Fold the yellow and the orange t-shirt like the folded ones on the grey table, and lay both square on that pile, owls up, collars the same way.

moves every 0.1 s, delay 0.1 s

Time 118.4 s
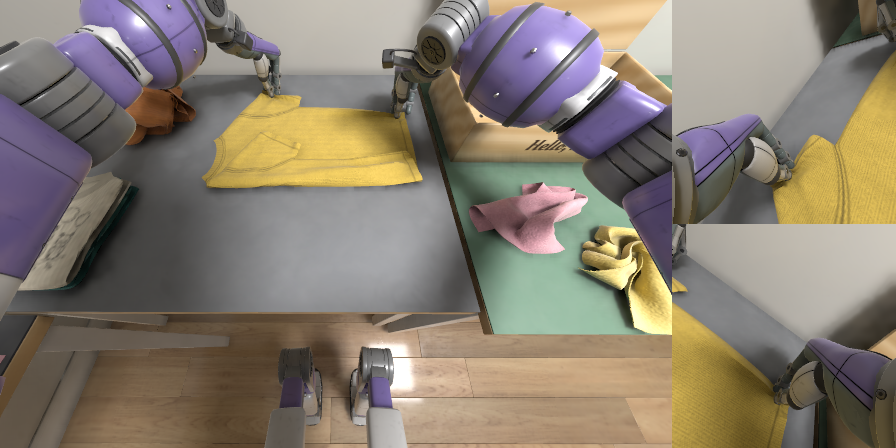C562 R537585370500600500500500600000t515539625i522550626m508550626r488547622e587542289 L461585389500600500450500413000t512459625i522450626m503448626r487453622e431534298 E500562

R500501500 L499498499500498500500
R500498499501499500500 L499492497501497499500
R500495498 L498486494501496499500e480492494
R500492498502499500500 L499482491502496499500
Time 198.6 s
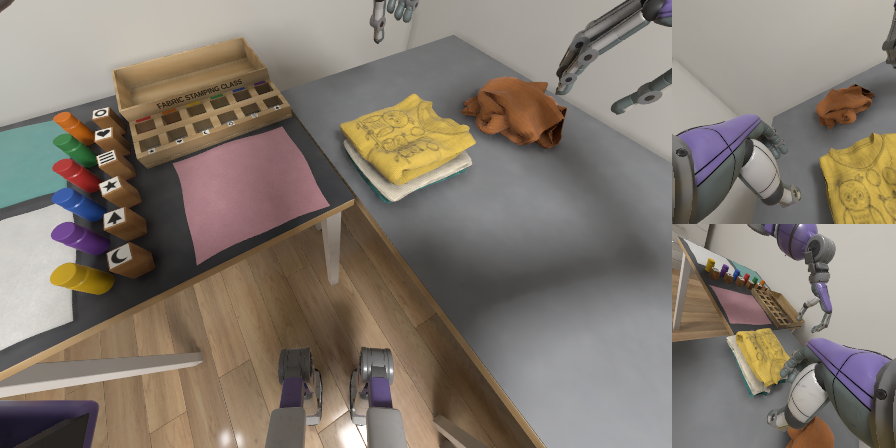C562 R582540315497599510416492554050t515514625i521580625m504579625r488580622e626521235 L521538358508599509434512426050t515486624i521421625m504421625r487420622e437502297 E500562

R511497489499508501500 L486495497500497499500
R507498493 L491497498
hold
hold
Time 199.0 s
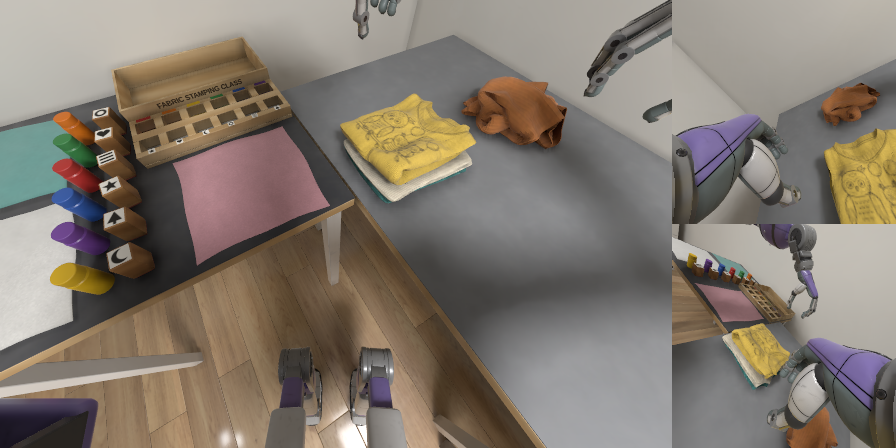C562 R586538311497599510423491563050t515514625i521580625m504579625r488580622e627519227 L516536356509599510437514424050t515486624i521421625m504421625r487420622e431501295 E500562

hold
R505500504500502500500t500503500i500497500m500497500r500497500
R510500509501503501500i500498500m500499500r500495500
R515501513501504501500t501514498i500492499m500496499
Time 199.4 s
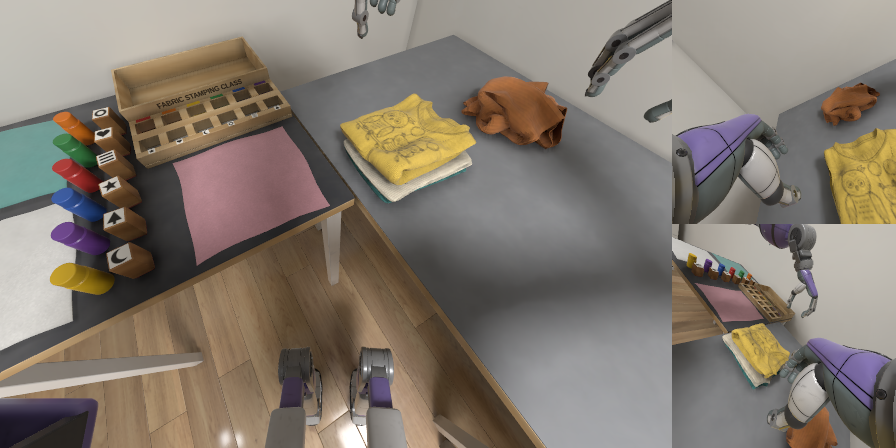C562 R587538311497599510424492564049t515515625i521579626m504578625r488579622e627519227 L516536356509599510437514424050t515486624i521421625m504421625r487420622e431501295 E500562

R517502515502504500500t500503500i500497500m500497500
R519503517502505500500t500508499i500494500m500496500
R520504519502505500500t499496500i500501500m500499500
R522505521502506500500
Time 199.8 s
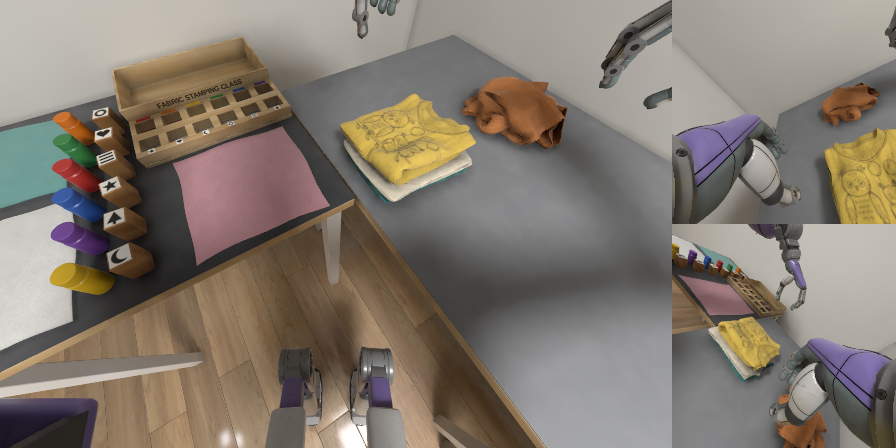C562 R593539317497599512428489568036t515523624i521573625m504574625r488575622e627520230 L516536356509599510437514424050t515486624i521421625m504421625r487420622e431501295 E500562

R522506522503506500500
R523507523503507500500
R524509524503507500500
R524510525503507500500
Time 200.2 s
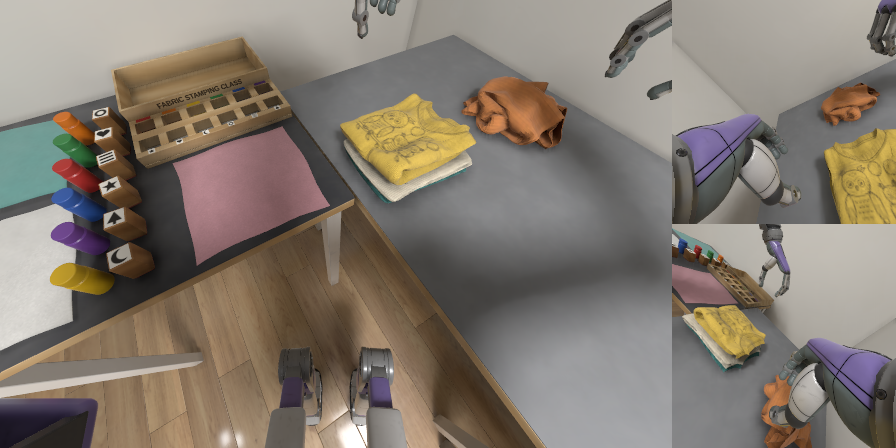C562 R603541326497599516434487574040t515520624i521574625m504574625r488575622e626521234 L516536356509599510437514424050t515486624i521421625m504421625r487420622e431501295 E500562

R523510525503507500500
R522510526503508500500
R522511526503508500500e497503515
R521513525503507499500e497501516
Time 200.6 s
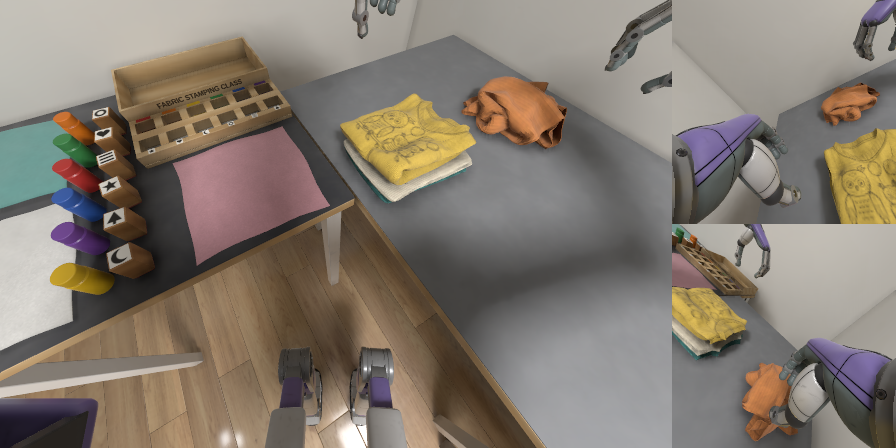C562 R612545337499598519442483580040t515519624i521574625m504574625r488575622e625524240 L516536356509599510437514424050t515486624i521421625m504421625r487420622e431501295 E500562

R520513525502507498500e495503516
R518515524502506498500
R516516523502506498500
R515518521502506498500
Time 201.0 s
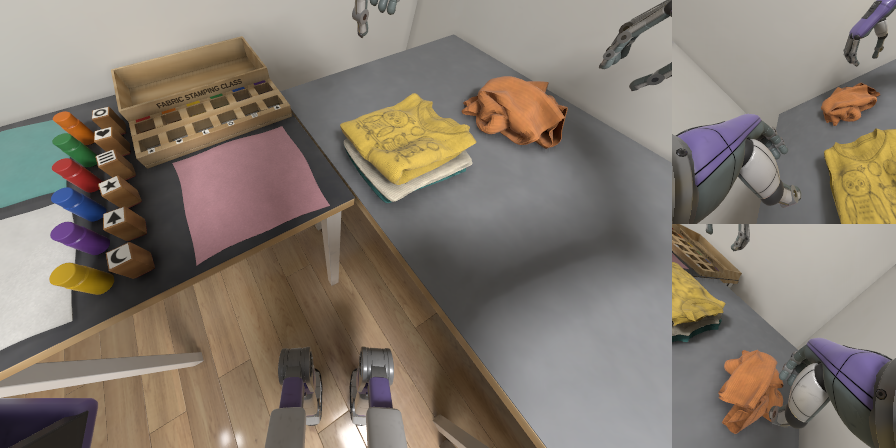C562 R621551348502597522450482584040t515519624i521574625m504574625r488575622e623525247 L516536356509599510437514424050t515486624i521421625m504421625r487420622e431501295 E500562

R513517520502506499500
R512515518502505499500
R511514516502504499500
R509512514502504499500
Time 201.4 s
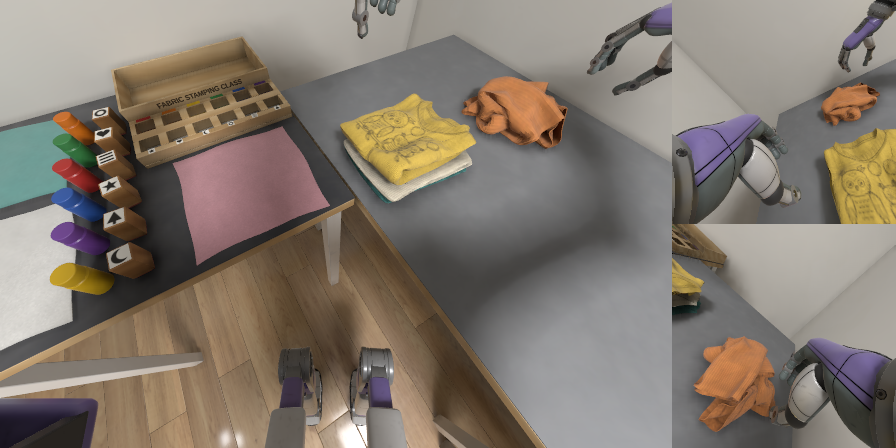C562 R627558357505597525457480588040t515519624i521574625m504574625r488575622e620529255 L516536356509599510437514424050t515486624i521421625m504421625r487420622e431501295 E500562

R507510511501503499500
R504506506501502499500
hold
R500500500
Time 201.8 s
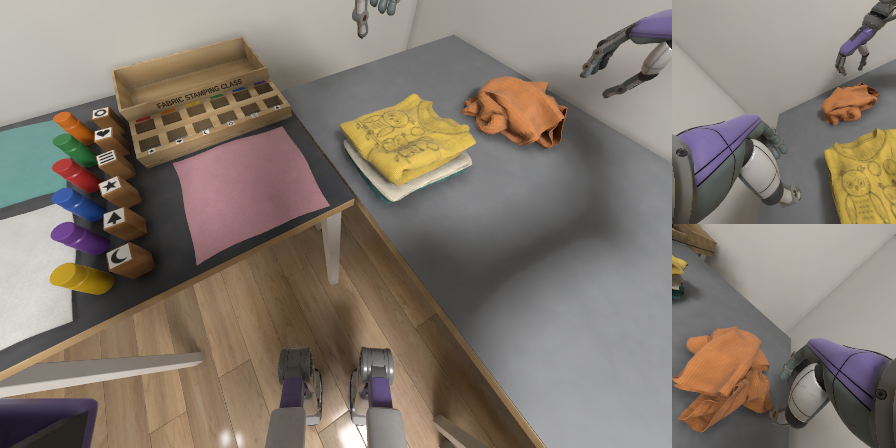C562 R629562361507596526460479589040t515519624i521574625m504574625r488575622e618530258 L516536356509599510437514424050t515486624i521421625m504421625r487420622e431501295 E500562

hold
hold
R500503501
R500507503499500501500
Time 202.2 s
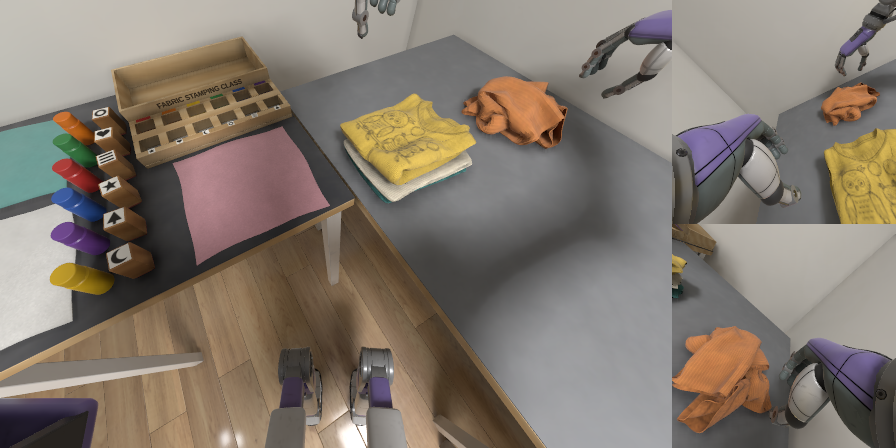C562 R630562361507596526460479589040t515519624i521574625m504574625r488575622e619530258 L516536356509599510437514424050t515486624i521421625m504421625r487420622e431501295 E500562

R500512504499499501500
R500514504499499501500
R500516504500499501500
R500516505500499502500
